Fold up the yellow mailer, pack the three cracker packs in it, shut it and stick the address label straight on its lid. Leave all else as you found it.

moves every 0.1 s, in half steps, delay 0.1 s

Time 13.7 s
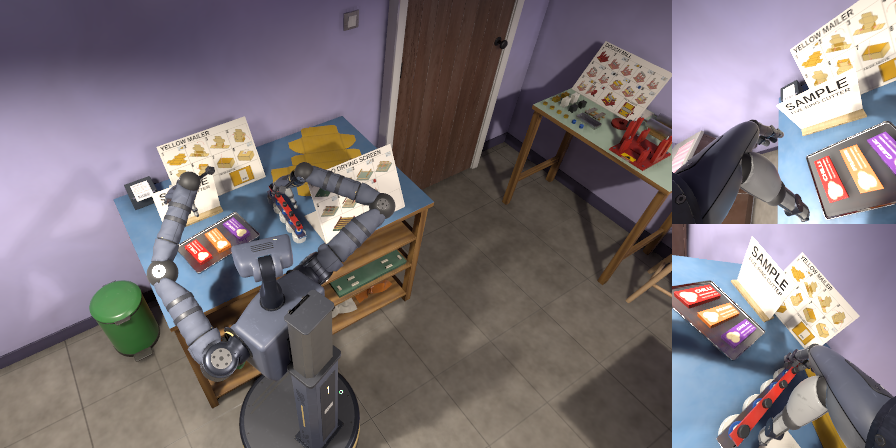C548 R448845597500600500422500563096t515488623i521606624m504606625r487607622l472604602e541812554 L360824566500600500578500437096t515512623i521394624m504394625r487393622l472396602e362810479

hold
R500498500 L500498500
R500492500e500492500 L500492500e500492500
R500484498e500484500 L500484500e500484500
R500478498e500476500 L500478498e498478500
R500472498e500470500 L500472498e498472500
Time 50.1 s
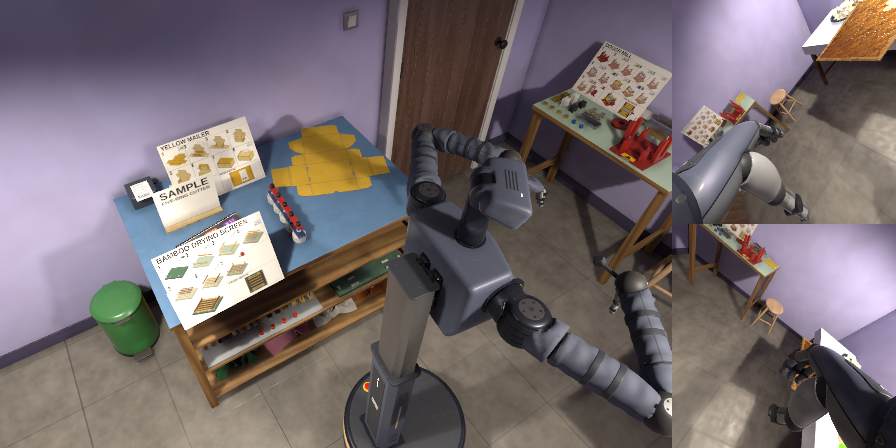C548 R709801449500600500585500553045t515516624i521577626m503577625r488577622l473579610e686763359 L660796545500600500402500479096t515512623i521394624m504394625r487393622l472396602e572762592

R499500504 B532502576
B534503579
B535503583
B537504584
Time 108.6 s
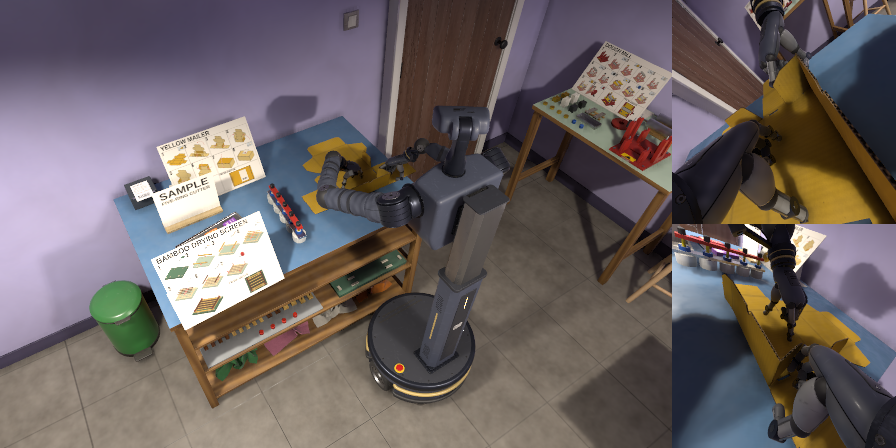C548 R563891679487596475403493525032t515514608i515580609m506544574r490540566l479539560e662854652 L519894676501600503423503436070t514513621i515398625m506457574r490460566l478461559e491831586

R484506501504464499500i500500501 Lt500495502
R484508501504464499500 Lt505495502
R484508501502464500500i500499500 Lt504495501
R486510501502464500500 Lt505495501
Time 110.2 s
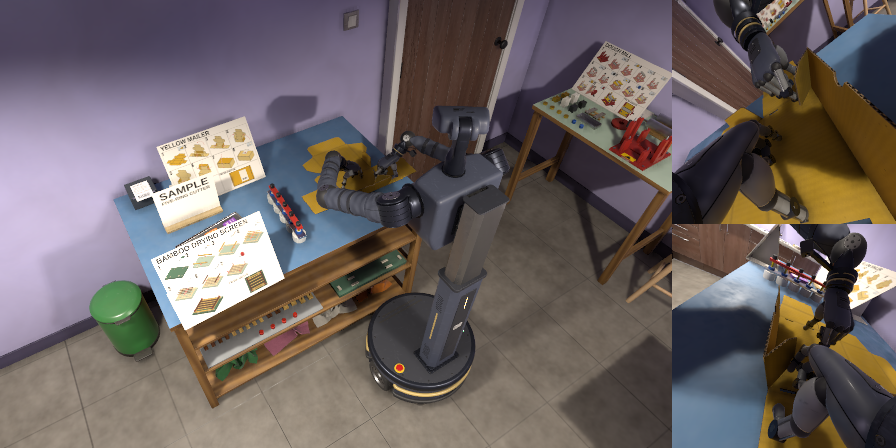C548 R559894679498597476403493477032t515514608i515580609m506544574r490540566l479539560e650851657 L519894676501600503423503436071t514513621i515398625m506457574r490460566l478461559e491831586

R512502510496536499500
R512502510496536501500 Lt500495501
R514502507496536501500i500499500e544502487 Lt504495501
R515504505496536499500
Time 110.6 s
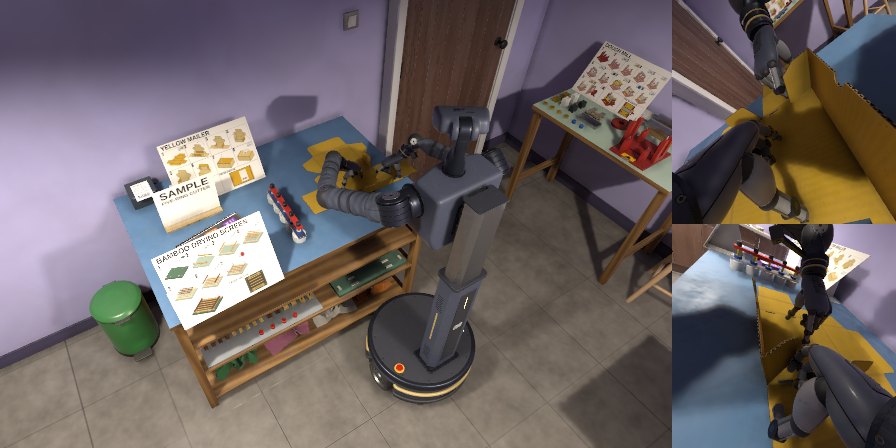C548 R562893680492596475400493502032t515514608i515580609m506544574r490540566l479539560e657853654 L519894676501600503423503436071t514513621i515398625m506457574r490460566l479461559e491831586

R515504505498534498500 Lt501495502
R515506501498534500500
R516504499496536501500 Lt503495502
R520504498496536501500
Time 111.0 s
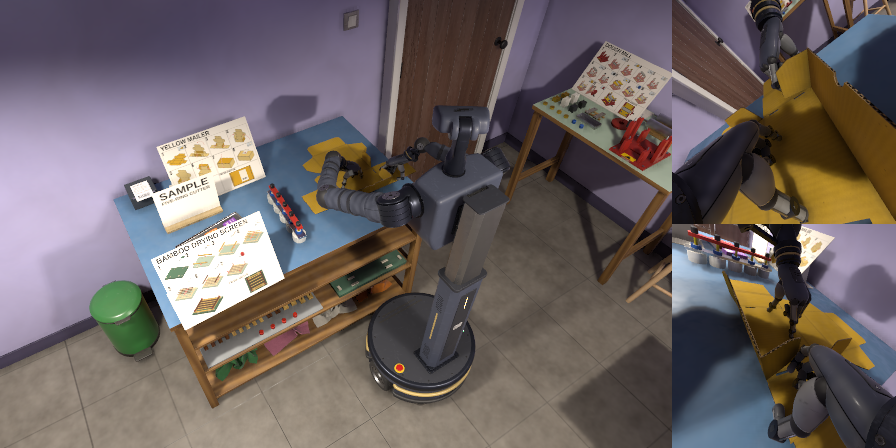C548 R566893680485596476405493532032t515514608i516579609m506544574r490540566l479539560e668854649 L519894676501600503423503436071t514513621i515398625m506457574r490460566l478461559e491830586

R520502496496536501500 Lt505495502
R521502492496536501500 Lt503495501
R515502493498526502500 Lt505495501
R506502499498512500500 Lt504495502
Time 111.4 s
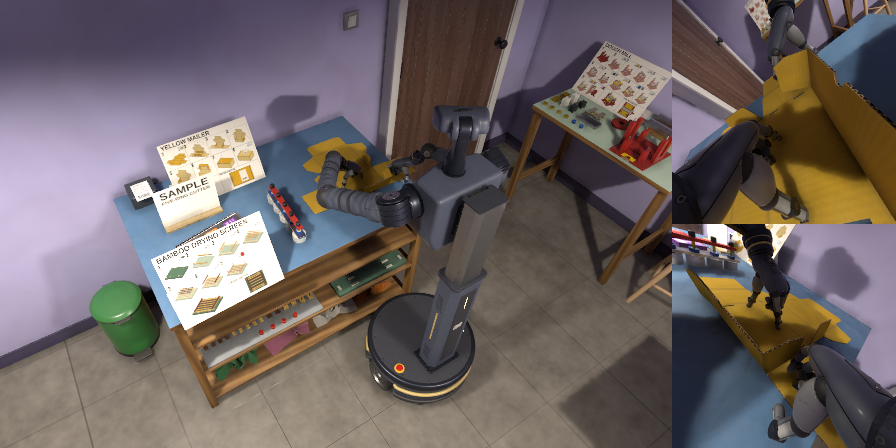C548 R571893678477595479417493556032t515514608i516579609m506544574r490540566l479539560e675856643 L519894676501600503423503436071t514513621i515398625m506457574r490460566l478461559e491830586

hold
R497504505 Lt504495502
hold
Lt500495501
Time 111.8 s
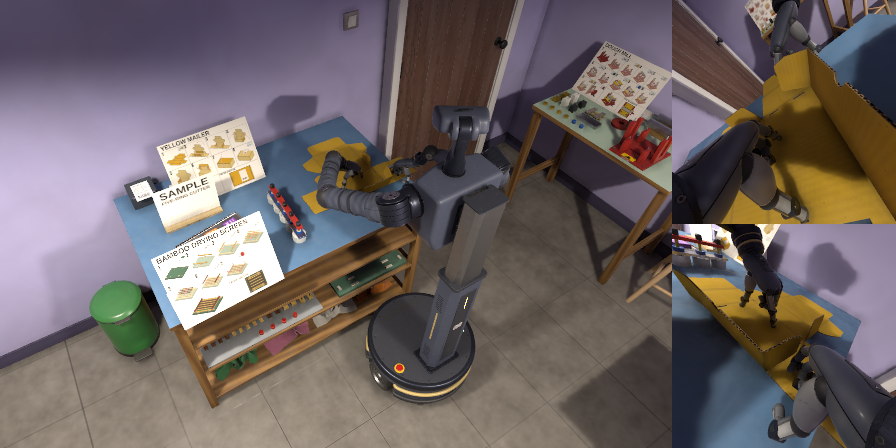C548 R571893678477595479419493558032t515514608i516579609m506544574r490540566l479539560e675856643 L519894676501600503423503436071t514513621i515398625m506457574r490460566l478461559e491830586

Lt503495501
hold
R499504504500500500500 Lt505495502
Lt504495502
Lt501495502
Lt500495501
R496504503 Lt503495502
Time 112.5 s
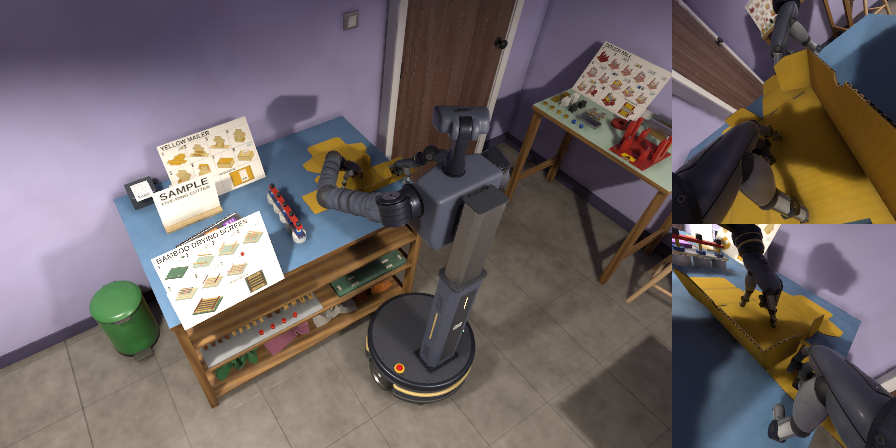C548 R571893678476595479419493558032t515514608i516579609m506544574r490540566l479539560e676856643 L519894676501600503423503436071t514513621i515398625m506457574r490460566l478461559e491830586

Lt505495502
hold
Lt503495501
Lt500495501
Lt505495502
Lt504495502
Lt503495502
Lt505495501
Lt504495502
hold
Lt502495502i501510503
